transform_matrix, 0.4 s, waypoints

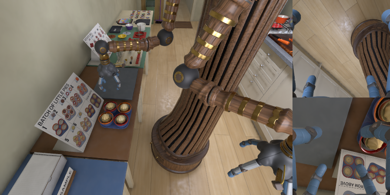R 555 -221 153, 0 1 -100, 81 58 0, 110, tips 0 -65 179, 65 0 178, 0 65 178, -64 0 179. L 109 589 223, 0 0 -100, 97 -25 0, 195, tips 0 110 179, 110 0 179, 0 -110 179, -110 0 179. Base. Camera 580 623 841, -23 -66 -72, -94 34 -1
right matrix: -0.583 0.813 0.001 0.555 0.813 0.583 0.007 -0.221 0.006 0.005 -1.000 0.153; gripper: 0.110; thumb: 0.000 -0.065 0.179; index: 0.065 0.000 0.178; middle: 0.000 0.065 0.178; ring: -0.064 0.000 0.179
left matrix: 0.251 0.968 0.003 0.109 0.968 -0.251 -0.001 0.589 0.000 0.003 -1.000 0.223; gripper: 0.195; thumb: 0.000 0.110 0.179; index: 0.110 0.000 0.179; middle: 0.000 -0.110 0.179; ring: -0.110 0.000 0.179
base: 0.000 0.000 0.000

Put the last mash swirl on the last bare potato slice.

right matrix: -0.581 0.814 -0.004 0.523 0.814 0.581 0.000 -0.296 0.003 -0.003 -1.000 0.162; index: 0.066 0.000 0.178; ring: -0.065 -0.001 0.179
left matrix: 0.251 0.968 0.002 0.110 0.968 -0.251 0.001 0.589 0.001 0.002 -1.000 0.223
